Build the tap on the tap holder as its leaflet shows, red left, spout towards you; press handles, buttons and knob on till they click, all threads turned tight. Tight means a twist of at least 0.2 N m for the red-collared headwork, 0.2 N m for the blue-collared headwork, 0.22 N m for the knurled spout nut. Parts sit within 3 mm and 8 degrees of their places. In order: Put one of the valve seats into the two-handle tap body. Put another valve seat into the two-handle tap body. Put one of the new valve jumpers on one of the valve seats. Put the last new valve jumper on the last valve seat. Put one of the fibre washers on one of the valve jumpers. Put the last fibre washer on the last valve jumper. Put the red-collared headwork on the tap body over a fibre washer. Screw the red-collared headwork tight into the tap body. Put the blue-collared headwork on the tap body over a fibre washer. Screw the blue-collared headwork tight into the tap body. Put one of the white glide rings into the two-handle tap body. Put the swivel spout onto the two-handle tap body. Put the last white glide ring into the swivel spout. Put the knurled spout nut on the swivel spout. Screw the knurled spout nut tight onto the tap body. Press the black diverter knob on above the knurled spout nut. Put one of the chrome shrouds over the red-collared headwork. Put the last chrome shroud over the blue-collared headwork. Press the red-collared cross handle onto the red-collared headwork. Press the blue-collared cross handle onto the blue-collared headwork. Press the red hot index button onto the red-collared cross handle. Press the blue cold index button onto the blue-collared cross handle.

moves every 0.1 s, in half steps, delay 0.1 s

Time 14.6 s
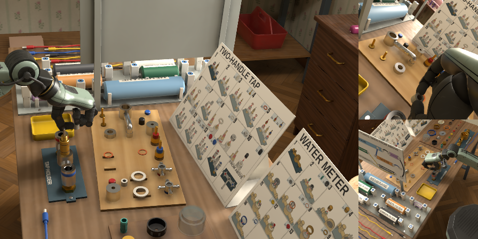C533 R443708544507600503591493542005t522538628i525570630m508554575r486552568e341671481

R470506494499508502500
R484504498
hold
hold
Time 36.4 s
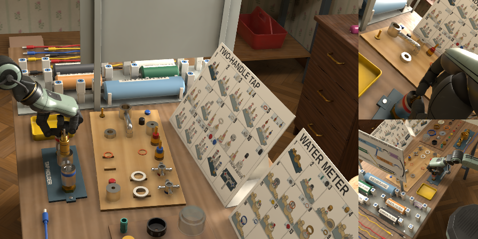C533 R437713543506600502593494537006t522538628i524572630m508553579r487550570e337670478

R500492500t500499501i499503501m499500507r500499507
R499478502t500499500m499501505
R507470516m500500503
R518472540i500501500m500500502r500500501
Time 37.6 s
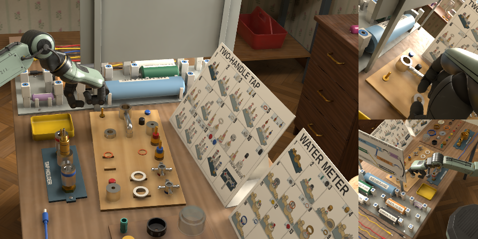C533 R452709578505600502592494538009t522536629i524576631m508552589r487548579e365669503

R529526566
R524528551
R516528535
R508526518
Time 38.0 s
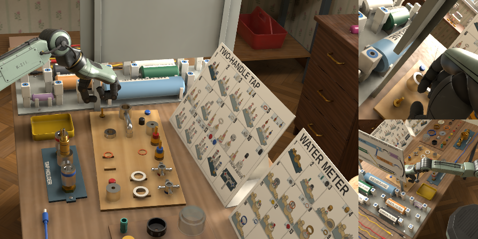C533 R458715592505600502592494539009t522536629i524576631m508552589r487548579e372665512

R503520508
hold
hold
hold
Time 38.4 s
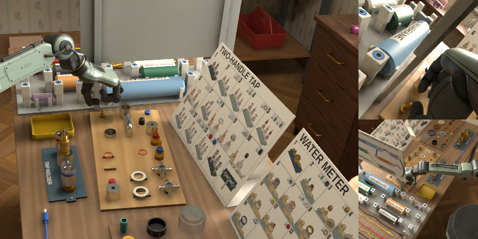C533 R459718594506600503592494539009t522536629i524576631m508552589r487548579e373665513

hold
R501512498
R501526498
R498530499
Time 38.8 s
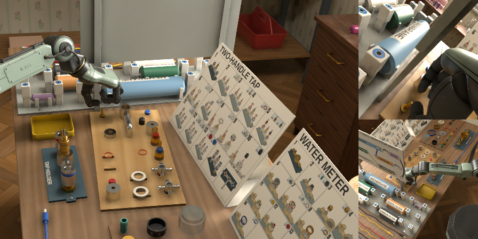C533 R459721594506600503592494539009t522536629i524576631m508552589r487548579e373665512

R500524500t500502500i500498500
R500518500t500505500i501495500
R500512500500498500500
Ri501495500
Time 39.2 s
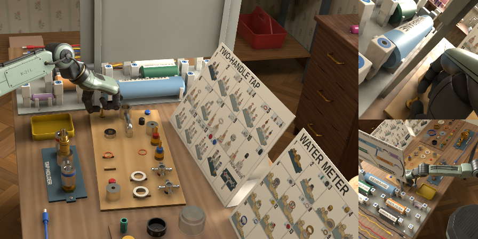C533 R459725594506600503592494539004t522539629i524573631m508552589r487548579e373665512

R500502500i500495500
Rt500502500i500495500
Rt500503500i500495500
Rt500504500i501495500
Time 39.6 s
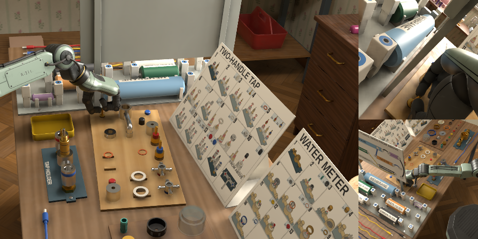C533 R459726594506600503592494539000t522542629i525567631m508552589r487548579e373665512

Rt500504500i501495500
Rt500500499i500498499
Rt500502498i500497497m500500498r500500498
Rt501505497i501495496m500500496r500500496
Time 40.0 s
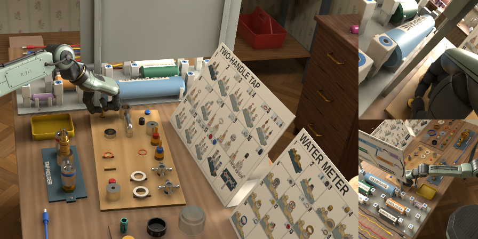C533 R459726594506600503592494539000t522543629i525565632m508552589r487548579e373665512

Rt501506497
R501498498t501506498i501495498m500500496r500500496
R500484496m500500496r500500497
R499468493m500500496r500500497
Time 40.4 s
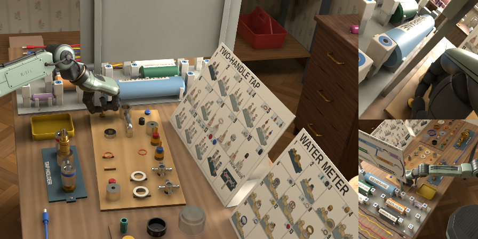C533 R459725594506600503592494539000t522544628i525564630m508552585r487548575e373665512

R495454474m500500496r500501497
R494444452
R491442432499502502500m500500496r500501497
R488446417
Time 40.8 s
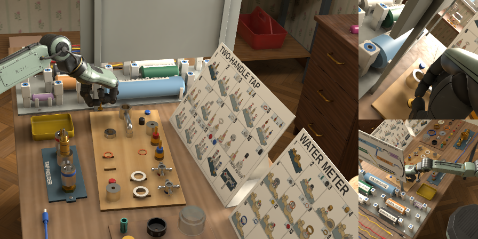C533 R458714586506600503592493539000t522544628i525564631m508552580r487549571e370667508

R487450410m500501497r500501497
R488456409
R489460407
R487464404m500501499r500502499
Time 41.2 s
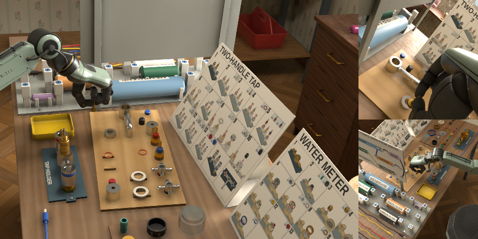C533 R455704566506600503592494539000t522544628i525564631m508553577r487550568e363670497

R486468401
R487472400498502499500
R487476400
R487482400
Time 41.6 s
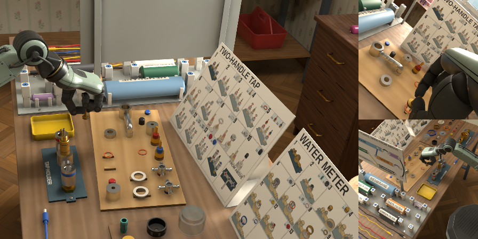C533 R452696544506600503592493538000t522544628i525564631m508554576r487552567e354671489

R488488398
R488496398
R486510401
R488522409497502501500
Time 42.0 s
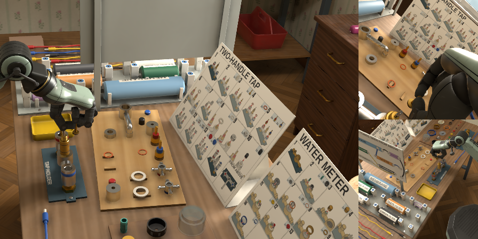C533 R449695519506600503592493538000t522544628i525564631m508554576r487552567e341671484

R492536430
R495546455
R497544475t502506497
R498534488
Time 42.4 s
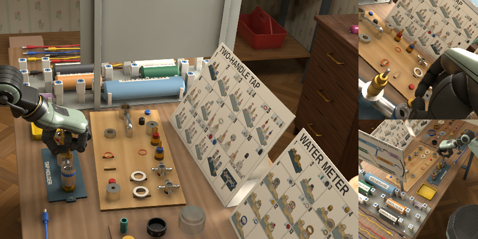C533 R448703508506600503593494537000t522544628i525564631m508554576r487552567e337670485

R500518496
R500506500
hold
hold
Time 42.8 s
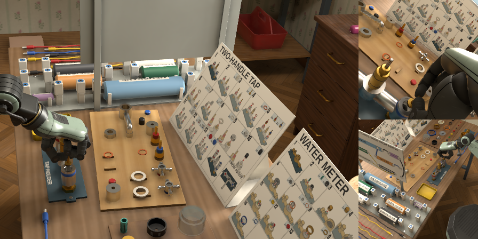C533 R448706507506600502593494537000t522545628i525564631m508554576r487552567e335670485

hold
R498500499
R498504499
R500508500
R500510500
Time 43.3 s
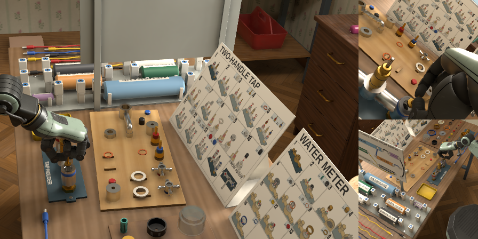C533 R448707507506600502593494537000t522545628i525564631m508554576r487552567e334670485

R500510500
R500510500
R500512500
R500512500
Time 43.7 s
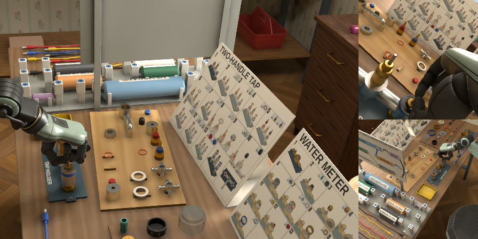C533 R448710507506600502593494537000t522545628i525564631m508554576r487552567e334670485

R500510500
R500510500
R500510500
R498508499
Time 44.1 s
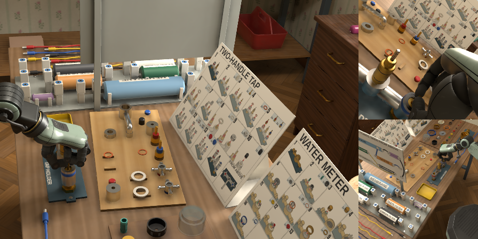C533 R448712507506600502593494537000t522545628i525564631m508554576r487552567e334670485

R498506499
R500504500
hold
hold
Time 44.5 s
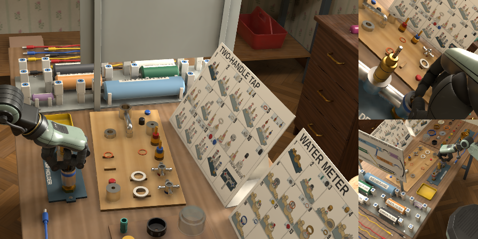C533 R448713507506600502593494537000t522545628i525564631m508554576r487552567e333670485

Rt502504498i501496498
Rt500501499i500499499
Rt500499500i500501500
hold
Rt500499500i500501500
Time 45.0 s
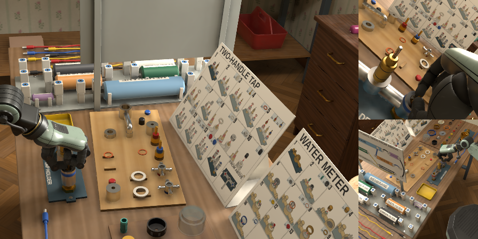C533 R448713507506600502593494537000t522543628i525565631m508554576r487552567e333670485

Rt500499500i500501500
Rt500497500i499503500
Rt500494500i499508500m500499504r500498503
Rt500495500m500500507r500497507
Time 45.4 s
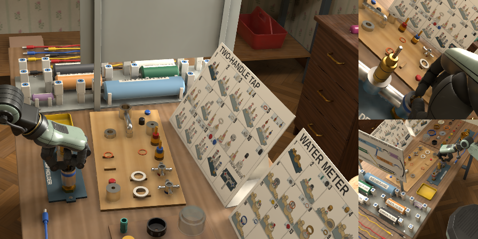C533 R448713507506600502593494537000t522541628i525568631m508554576r487552567e333670485

Rt500498500i499504499m500500507r500497508
R500498500i499502499m500500507r500498508
R500486500t500499501i499502500m500499506r500499506
R503474503500498500500t500499500i500502500
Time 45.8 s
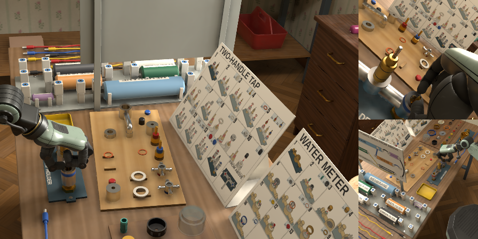C533 R448712507506600502593494537007t522538628i524574630m508553585r487548577e333670485

R511468520500488500500t500496500i499504500m500499504
R523468538499478502500t500499500i500501500m500500502
R533482552498472504500t500496500i499504500
R537500563498468504500t501498500i500502500
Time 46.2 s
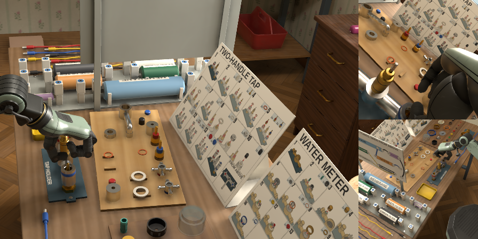C533 R451706513505600502588495548010t522535629i523577631m508552589r487548579e343671486

R537510563499468502500t500495500i499505500
R534516559499468502500t500495500i499505500
R533520557499466502500
R534524555499466502500i500502500
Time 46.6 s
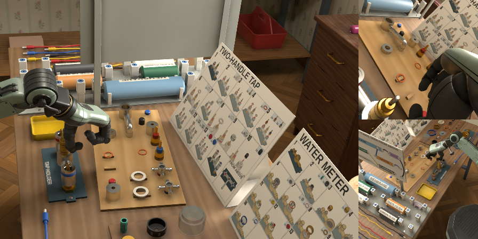C533 R458708525503600501575497566017t522531629i523582631m508553589r487548579e354671487

R534530555501468503500
R532534554501470503500
R527534546499474502500
R521534534500480500500
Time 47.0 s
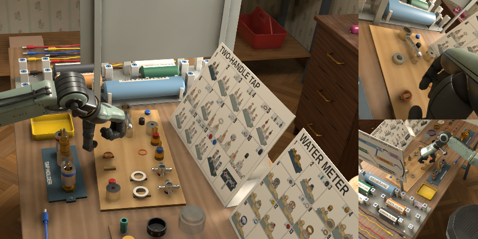C533 R466715539500600500554500584020t522529628i523584631m508553589r487548579e372669492

R512530522500486500500
R506522511500492500500
R503512503
R500504500
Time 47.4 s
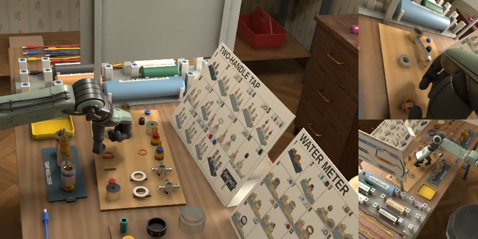C533 R468721543499600499546501589020t522529628i523584631m508553589r487548579e376667493

hold
hold
R502512501
R502526501500498500500
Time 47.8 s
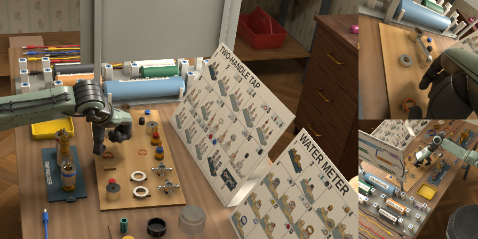C533 R468722544500600500546500589020t522529628i523584631m508553589r487548579e376667493

R502528501
R501526498t500501500i500498500
R500520500t500505500i500495500
R498512499
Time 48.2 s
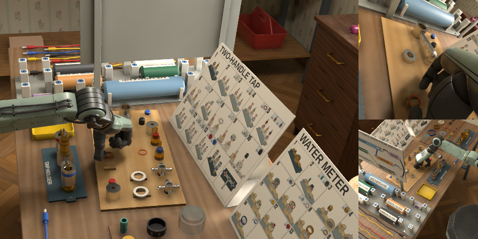C533 R469727544500600500545501589020t522529628i523583631m508553589r487548579e377667493

R500506500i500495500
R500502500i501495500
Rt500501500i501495500
Rt500502500i501495500
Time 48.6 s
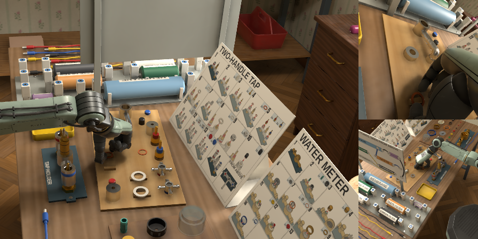C533 R469729544500600500545500589012t522534629i523577631m508553589r487548579e377667493

Rt500503500i500495500
Rt500499500i500499500
Rt500501499i500497498m500500498r500500498
Rm500500496r500500497
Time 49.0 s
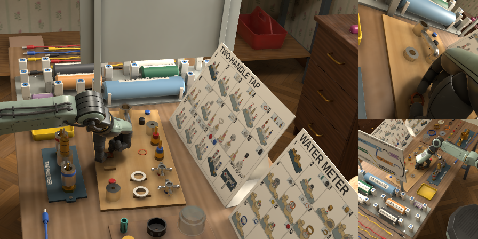C533 R469729544500600500545500589010t522534629i524574631m508553589r487548579e377667493

Rt501504499i501497499r500500496
R500492500m500500496r500500496
R500486500m500500496
R500482500500504500500i500496498r500501498
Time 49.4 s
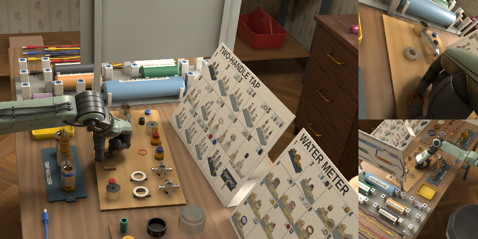C533 R469728544500600500545500589010t522535629i524574631m508553585r487548575e377667493

R496480500500508500500
R487470499500512500500
R478462500500518500500t500503498m500500499r500501499
R467458502500526500500
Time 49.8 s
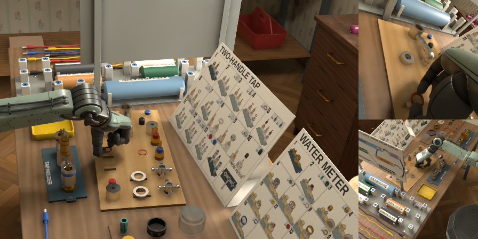C533 R468723543500600500550500586010t522535629i524574631m508553582r487549573e374668493

R456456501500530500500
R452460502500532500500
R450466501500534500500
R448470500500534500500
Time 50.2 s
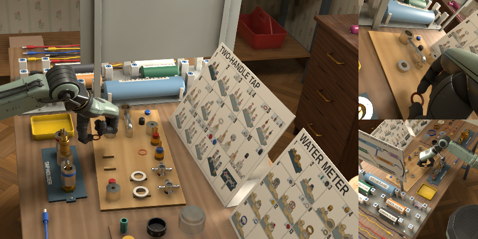C533 R459714544500600500568500573010t522535629i524574631m508553581r487550572e361670490

R445474501500534500500
R441478502499534502500
R439484501499532502500
R445496501500526500500
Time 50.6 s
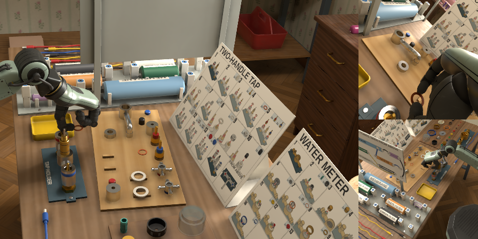C533 R444707544500600500587500549010t522535629i524574631m508553581r487550572e346671484

R456512501500520500500
R474520500499512502500
R492522499
R500516500
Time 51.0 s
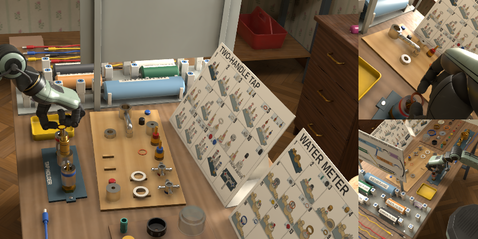C533 R437709544501600500593499537010t522535629i524574631m508553581r487550572e341671481

hold
hold
hold
hold
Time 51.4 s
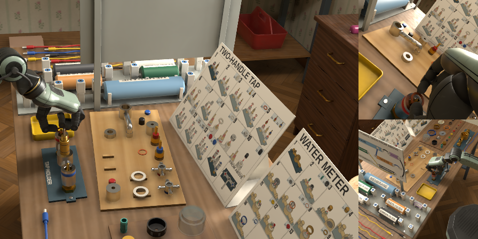C533 R436711544500600500593500537010t522535629i524574631m508553581r487550572e341671480

R501502498
R501506498
R498510499
R498510499
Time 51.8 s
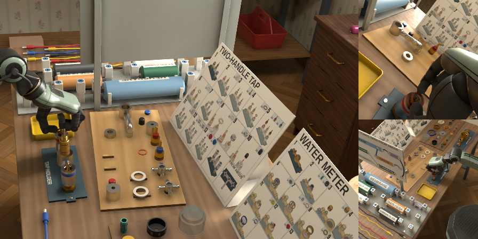C533 R436712544500600500593500537010t522535629i524574631m508553581r487550572e341671480

R500508500
hold
R500502500
R500502500
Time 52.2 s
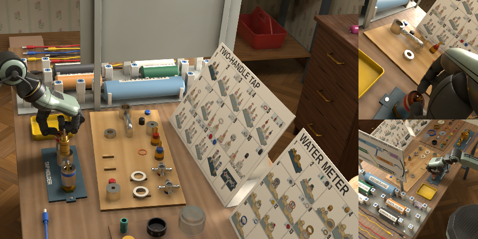C533 R436713544500600500593500537010t522535629i524574631m508553581r487550572e340671480

hold
hold
Rt499502499i501497499
Rt500501500i500499500
Rt500499500i500501500
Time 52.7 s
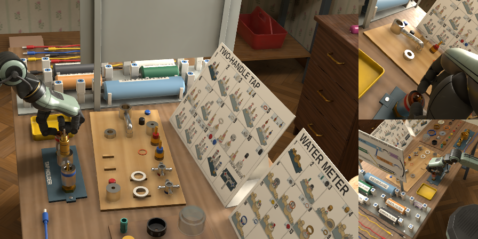C533 R436713544500600500593500537010t522535629i524574631m508553581r487550572e340671480

hold
Rt501498500i500502500
Rt500496500i499505500m500500503r500499503
Rt500494499i499507499m500500506r500499505
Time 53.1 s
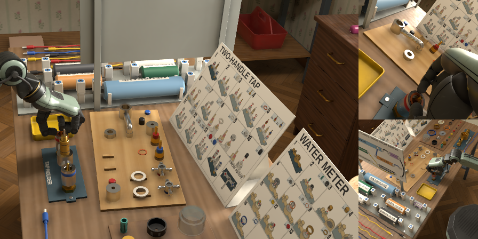C533 R436713544500600500593500537011t522534629i524575631m508553581r487550572e340671480

Rt499496499m500500506r500499506
Rt500499500m500500505
hold
R500498500t500499500i500502500r500500501
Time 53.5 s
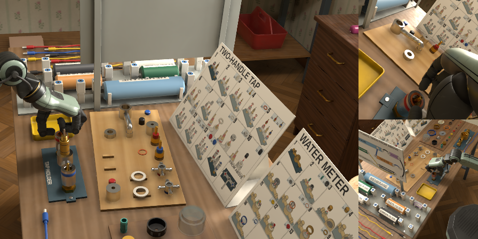C533 R436713544500600500593500537019t522529628i523582630m508552588r487549578e340671480

R500484500t500499500m500500501
R506468500500496500500
R531464504500484500500
R557472508500474500500
